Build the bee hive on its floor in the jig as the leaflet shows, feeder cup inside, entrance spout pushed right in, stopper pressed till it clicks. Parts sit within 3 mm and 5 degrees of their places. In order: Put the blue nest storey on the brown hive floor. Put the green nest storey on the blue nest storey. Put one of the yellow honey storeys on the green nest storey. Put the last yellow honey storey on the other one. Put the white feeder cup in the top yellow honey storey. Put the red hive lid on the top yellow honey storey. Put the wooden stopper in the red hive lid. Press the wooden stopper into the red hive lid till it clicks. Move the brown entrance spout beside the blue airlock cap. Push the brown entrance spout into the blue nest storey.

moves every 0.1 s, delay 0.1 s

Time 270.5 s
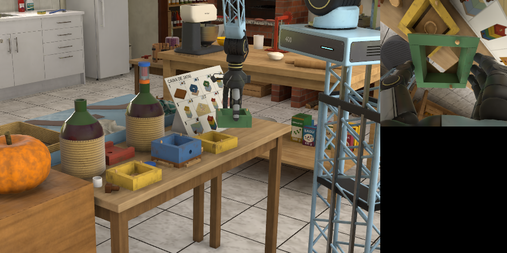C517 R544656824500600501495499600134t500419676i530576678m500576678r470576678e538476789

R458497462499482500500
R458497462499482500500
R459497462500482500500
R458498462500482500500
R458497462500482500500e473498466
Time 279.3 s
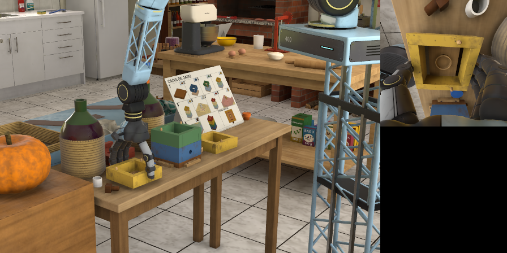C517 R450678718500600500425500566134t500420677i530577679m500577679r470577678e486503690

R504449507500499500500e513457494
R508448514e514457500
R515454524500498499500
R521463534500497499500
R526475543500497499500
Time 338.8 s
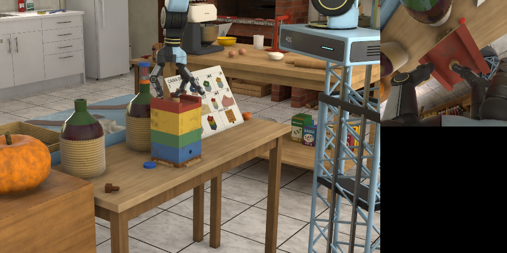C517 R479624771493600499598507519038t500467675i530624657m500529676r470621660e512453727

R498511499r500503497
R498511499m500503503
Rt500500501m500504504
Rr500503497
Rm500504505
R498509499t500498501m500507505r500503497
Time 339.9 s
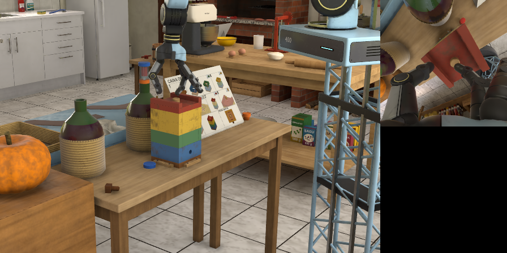C517 R478619770493600499598507520049t500465677i530624657m500537681r470617664e514450725

R483487467500487499500m500496497r500505496
R477497457500484498500m500497498r500506495
R475504453501482499500r500505496
R474510452501482499500r500505496
R473512453501482499500r500505496
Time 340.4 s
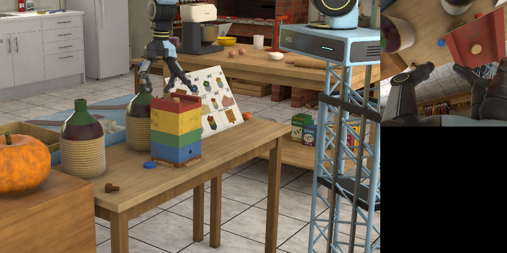C517 R467617749495600498588505547044t500465676i530625657m500533678r470620661e513448709

R473514453500482499500r500505496
R472514454500483499500
R473516455501484499500
R473517454501484500500r500502498
R473520455500483500500
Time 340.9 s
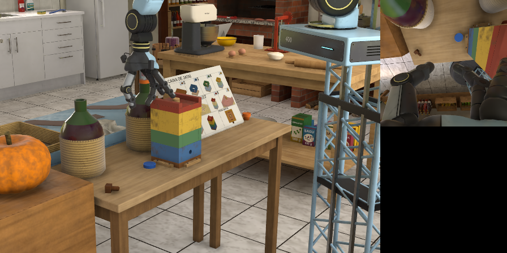C517 R454624728498600498572503570044t500465676i530625657m500533678r470623659e507455697

R473522458500483500500
R474527460501483500500
R475530460501483500500
R476533462501483500500
R477536466501483500500
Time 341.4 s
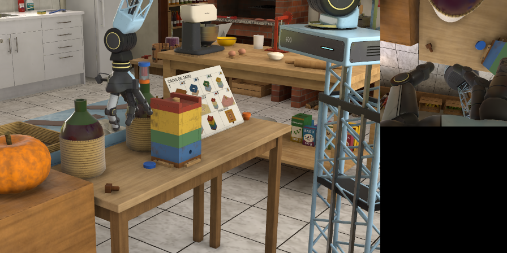C517 R439639704500600499544501590044t500465676i530625657m500533678r470623659e498472683

R480541470501484501500
R483545474500484501500
R488549481500485501500
R491551488500487501500e486544503
R495545493500490501500e488539506
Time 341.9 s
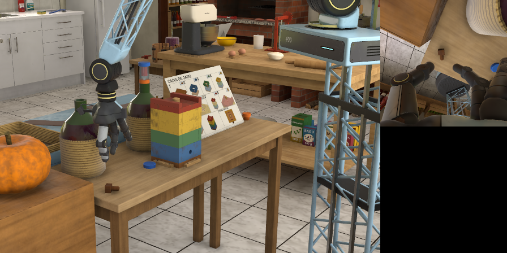C517 R431663692501600500517500599044t500465676i530625657m500533678r470623659e490495678

R498535498500492501500e492529506
R500524500500495501500e495519505
R501516501500497501500
R500508500
R500504500
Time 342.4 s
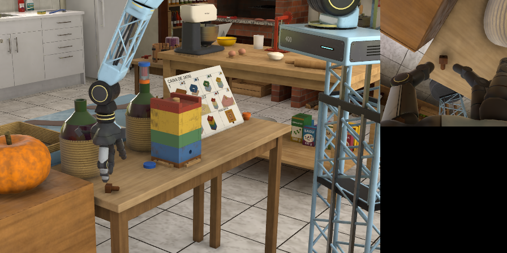C517 R431675692500600500508499600044t500465676i530625657m500533678r470623659e487505680

hold
hold
hold
R500504500
R500509500
R500514500
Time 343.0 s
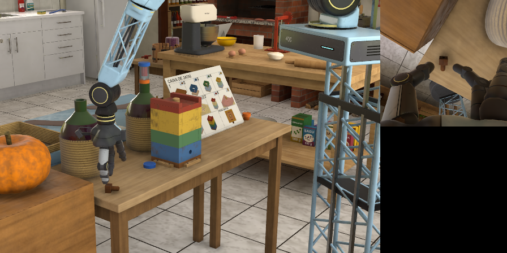C517 R431676692500600500508500600044t500465676i530625657m500533678r470623659e487506680

R500516501
R501517501
R500515500
R500511500
R500507500
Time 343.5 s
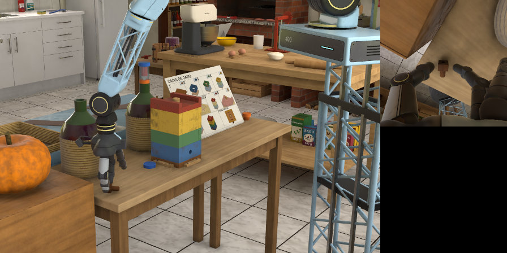C517 R431685692500600500508500600044t500465676i530625657m500533678r470623659e486514680

R499503500
hold
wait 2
Rt500505500m500496500r500502498
Rt500508500m500493500
Rt500511500m500490500
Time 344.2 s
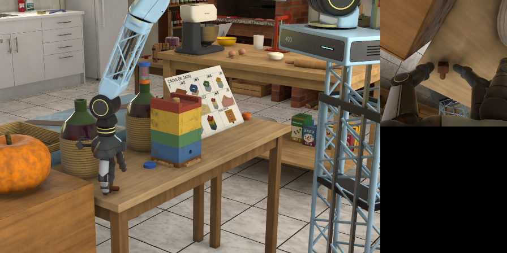C517 R430686692500600500508500600042t500466676i530625657m500532678r470623659e486515680

Rt500512500m500489500
Rt500506500m500495500
Rt500501500
Rt500511496i500497502m500484494r500501499
Rt500521491i500494505m500468486r500497502
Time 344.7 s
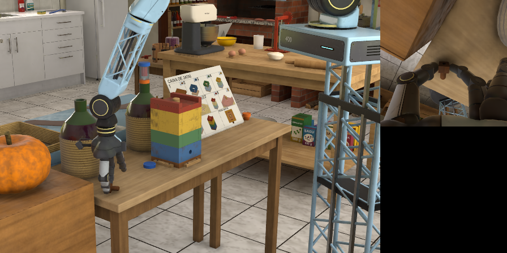C517 R430686692500600500508500600023t500476677i530625657m500523679r470622659e486515680

Rt500529486i500493506m500458477r500494505
Ri500492506r500492506
Rt500528487i500492506m500458477r500494504
Ri500492506r500496503
R501495501500499500500i500492505
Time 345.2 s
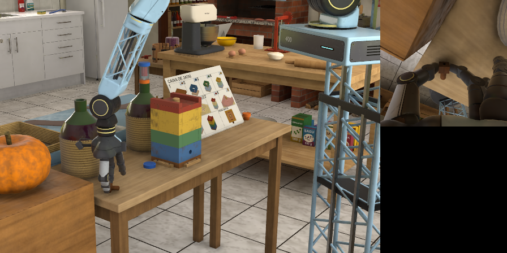C517 R430686692500600500508500600019t500479675i530613666m500521678r470608670e486515681

R502485502500498500500i500492505r500501499
R506479506500492500500i500492505
R514479513500482500500i500492505
R521485520500473500500r500497502
R524492524500468500500r500495503
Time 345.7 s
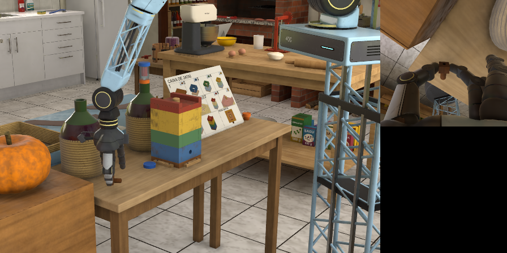C517 R433679694500600501495499600019t500479675i530602673m500521678r470607670e486507684

R526497525500467499500
R526499525500467499500r500498501
R526499525500466499500r500499501
R527499525500466499500
R526499525500466500500
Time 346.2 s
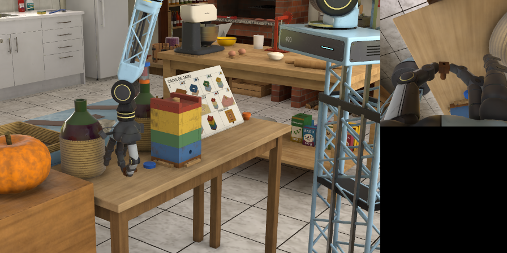C517 R447676707500600500440499580019t500479675i530599675m500521678r470603673e487499702

R527500525500467500500r500504498
R527500526500467499500
R526499525500466499500
R526502525500466500500
R526509525500467500500
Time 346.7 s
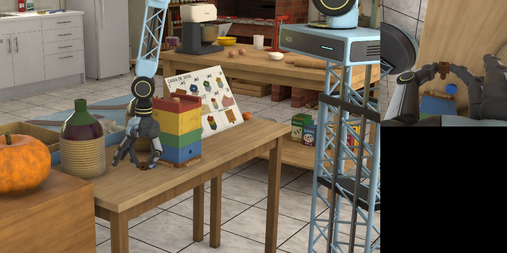C517 R462676721499600500403499523019t500479675i530599675m500521678r470605672e490494722

R521516520500474500500
R513519512500484499500
R505517504500493500500
R502513501
R501508501
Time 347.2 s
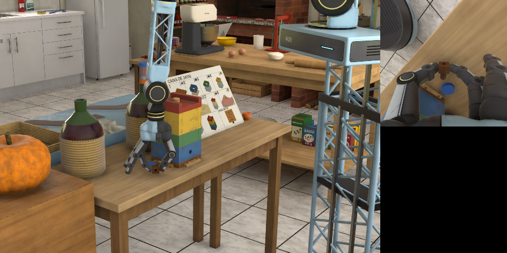C517 R469684728499600499401499490019t500479675i530599675m500521678r470605672e490501728

R500505501
R499502500
hold
hold
hold
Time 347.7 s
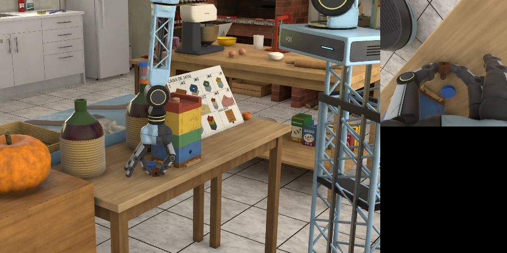C517 R469686728499600500400499490019t500479675i530599675m500521678r470605672e490502728

R500500500500499500500t500514495m500477491r500501499
R500499500t500501500m500499500r500501500
Rt500499500m500501500
Rr500501499
Rt500499499m500499499
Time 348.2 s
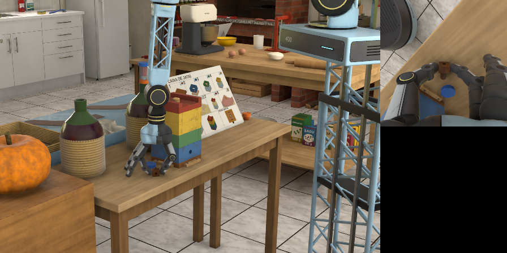C517 R469686728499600500401499489024t500477676i530599675m500524678r470605672e490502728

Rm500500499
R500499500t500495500i500502499m500504500r500502499
R500498500501500500500t500490500i500513492m500508500r500511493
R501498499503500501500t500489500i500515491m500509500r500513490
R501498497506500501500t500493500i500514490m500506500r500510492
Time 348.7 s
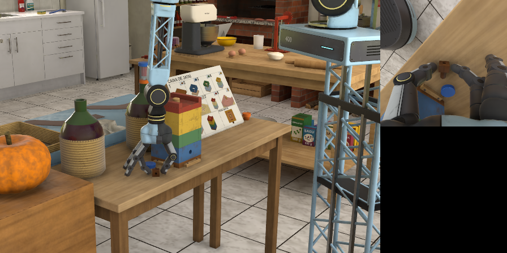C517 R469685729499600501401499490038t500469676i530609669m500530678r470613667e489502725

R501498497508500502500i500511491m500502500r500510492
R501498497510500503500i500505495r500508494
R502499497511500503500i500507495
R501499496511500503500r500502498
R501499497512500502500
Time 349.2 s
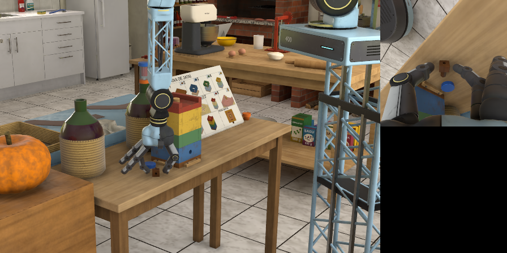C517 R470684728494598517401496490044t500466676i530618663m500533678r470623659e486503695

R501499498512500502500i500506494r500502498
R500500497513499503500r500503497
R500501497513499503500
R501502497514499503500i500502498
R501502498514499504500e524537425
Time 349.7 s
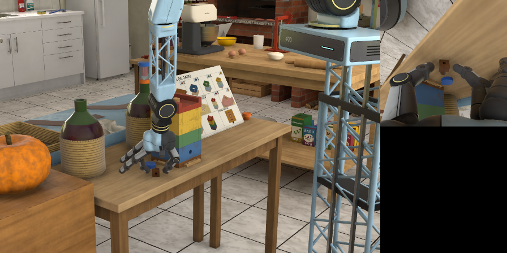C517 R469684727490592537401494488044t500466676i530624657m500533678r470622659e491514658

R501503497514499504500
R501503497514499503500
R501503498512499503500
R501503499509499502500
R501502500506499501500
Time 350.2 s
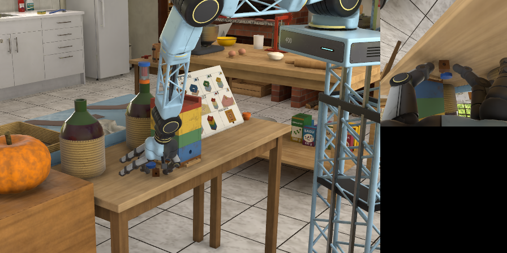C517 R470685727485583554401491485044t500466676i530624657m500533678r470622659e504531630

R500501500504499501500
hold
hold
hold
hold
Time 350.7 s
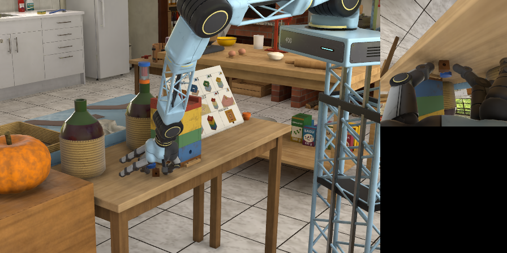C517 R469685727483581557402491484044t500466676i530624657m500533678r470622659e507535626

hold
Rt500502500m500498500r500503498
Rt500505500m500494500
Rt500508500m500491500
Rt500510500m500489500
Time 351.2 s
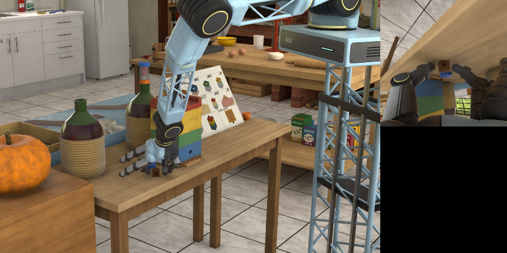C517 R469685727483580557402491484035t500470676i530624657m500527678r470624657e507535626

Rt500511500m500489500
Rt500504499i500499501m500493498r500499501
Rt500512496i500497503m500480492r500494505
Rt500521490i500495505m500466482r500493506
Rt500527488i500492506m500461479r500492506
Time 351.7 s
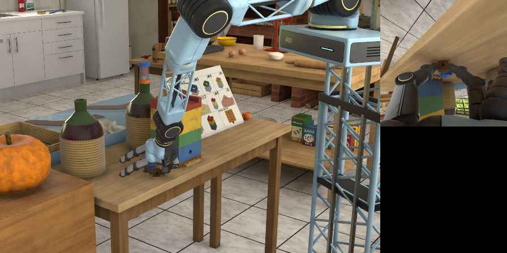C517 R469685727483580557402491484020t500476675i530622659m500519677r470620661e507535626

Rt500526488i500492506r500492506
R501498500t500527488i500492506m500461479r500492506
R503489500500499500500i500492505r500492505
R507481501500496500500i500492505r500492505
R518478502500491500500i500492505r500492505
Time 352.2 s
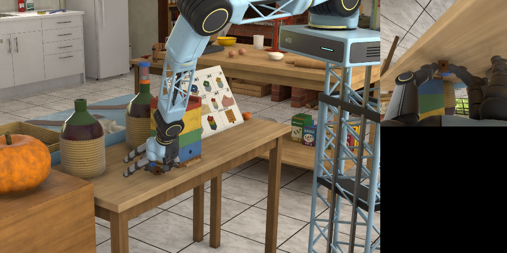C517 R470682727483580557402491483019t500477675i530610668m500519677r470609669e508533625

R529482504500486500500i500492505r500492505
R536488505500483500500i500492505r500492504e510500487
R539493507500481500500i500491504r500493503e510513489
R541497509500480500500e512523486
R543498511500480500500i500495502r500497502e513534488
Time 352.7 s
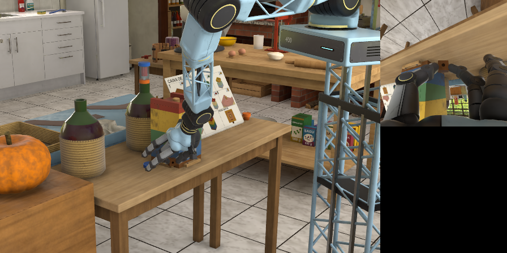C517 R488675730466580549412491453019t500477675i530596675m500519677r470597675e513533618

R546498516499481500500e511543493
R545499524499482500500e504550505
R537503531499482500500e488548526
R528506535499483501500e484551536
R521507534499485501500e490553535
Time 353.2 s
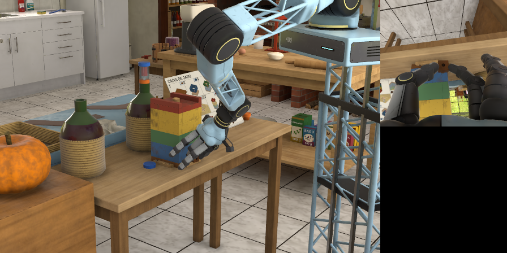C517 R506674740453581536430491429019t500477675i530594676m500519677r470595677e514551620

R516507529500487500500
R511505521500490500500
R507504514500494501500
R504503508499497501500
R502502504
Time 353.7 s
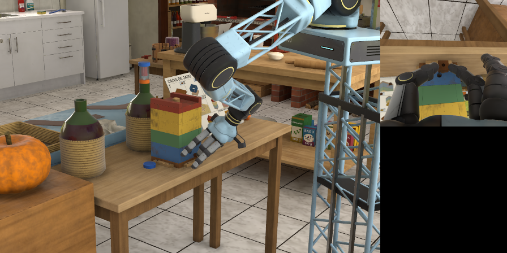C517 R513677751447580526445490417019t500477675i530594676m500519677r470595677e512574634

R500500502500499500500
hold
hold
hold
R499500501
R498499502501501500500
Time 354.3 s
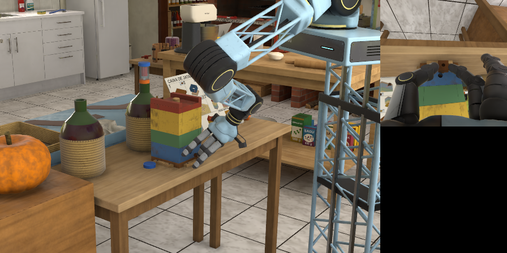C517 R513677751446580526445490417019t500477675i530594676m500519677r470595677e512574635

R497499503501502500500
R496498503501502500500
R495498504501502500500
R496498504501502500500
R496498504501502500500
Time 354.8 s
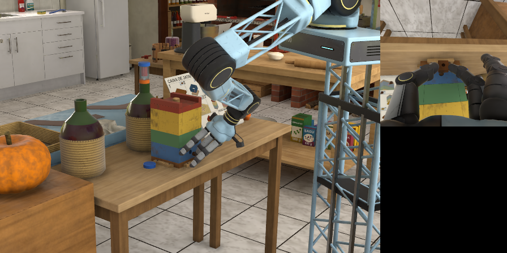C517 R511676753447580529443492419019t500477675i530594676m500519677r470595677e511572635

R496498504501502500500
R496499504501502500500
R496499504
R496499504
R495499503
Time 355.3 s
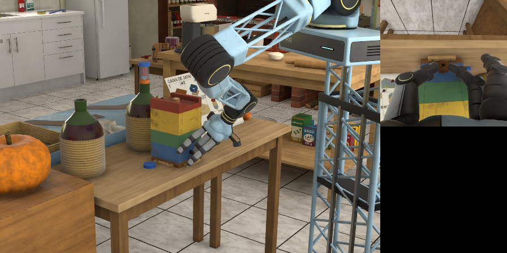C517 R508676755448580531441493420019t500477675i530594676m500519677r470595677e510570636

R495500503
R495500503
R495500504
R495500504
R495500504
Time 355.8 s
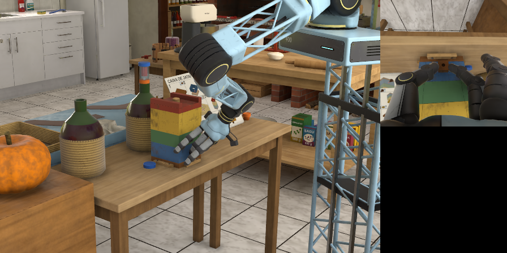C517 R506676757448580531441493420019t500477675i530594676m500519677r470595677e509570637

R495499503
R496499503
R496500503
R496500503
hold
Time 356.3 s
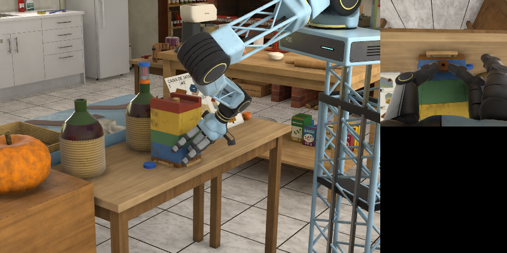C517 R504676759448580531441493420019t500477675i530594676m500519677r470595677e507570639

R498499501
R498499501
R498500502
R498500502
R498499502
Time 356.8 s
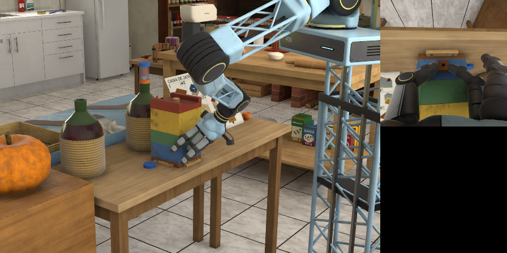C517 R503676759448580531441493420019t500477675i530594676m500520677r470595677e507569639

R500500500
hold
hold
hold
hold
hold
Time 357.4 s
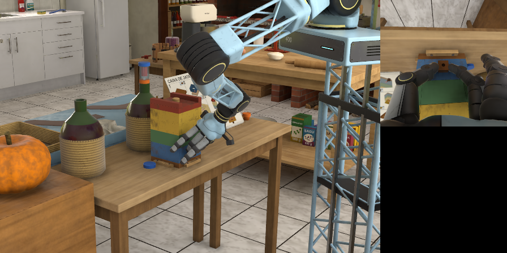C517 R503676759448580531441493420019t500477675i530594676m500520677r470595677e507569639

Rt500516494m500475490
R500499500t500503499m500495499
Rt500499500m500500501
Rm500500499
Rt500499500m500500499
Rm500500499
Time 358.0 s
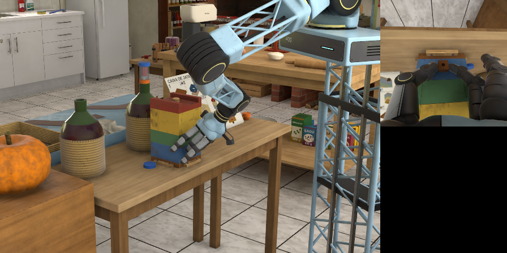C517 R503676759448580531441493420023t500475675i530594676m500522678r470595677e507569639

Rt500496500m500503500
Rt500491500i500513493m500509500r500513493
Rt500487500i500517491m500513500r500520488
Rt500487500i500521488m500513500r500520487
Rt500488500i500517488m500512500r500515489
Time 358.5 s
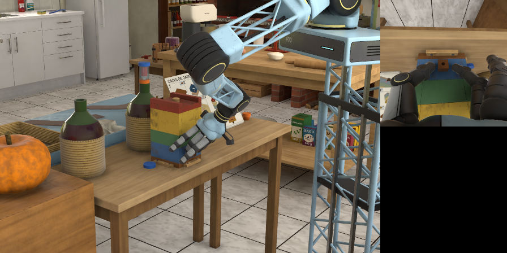C517 R503676759448580531441493420047t500463676i530611667m500534678r470612667e507569639

Rt500488500i500512491m500511500r500511491
Rt500492500i500508494m500508500r500508494
hold
hold
Ri500501499
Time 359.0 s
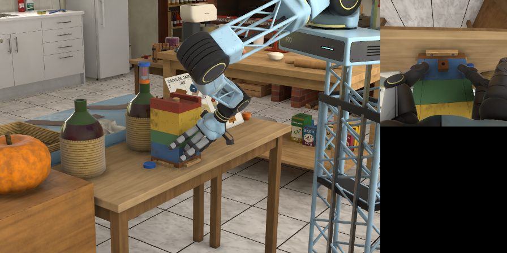C517 R503676759448580531441493420069t500453675i530623658m500545678r470624657e507569639

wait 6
R502500498
R508500494
R515498489
R521495484
R524492481
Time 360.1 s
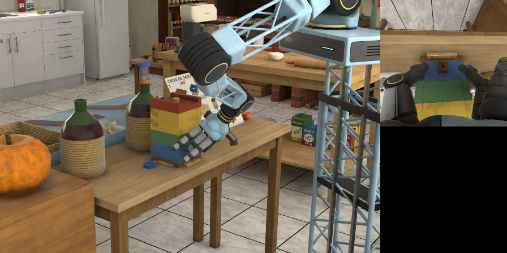C517 R509675755448580531441493420069t500453675i530623658m500545678r470624657e509569636

R522491483
R517491487
R511494491
R507496495e504499492
R504498498
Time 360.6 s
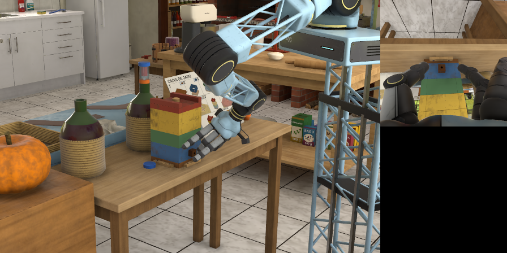C517 R516671749448579531441493420069t500453675i530623658m500545678r470624657e512568630

R502499499
hold
hold
hold
hold
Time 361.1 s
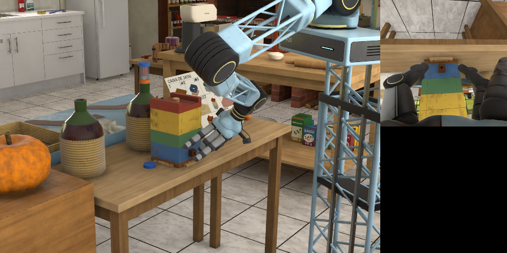C517 R517671749448580531441493420069t500453675i530623658m500545678r470624657e513568629

hold
hold
hold
hold
hold
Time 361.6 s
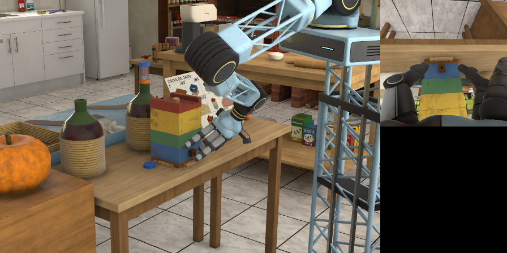C517 R517671749448580531441493420069t500453675i530623658m500545678r470624657e513568629

done
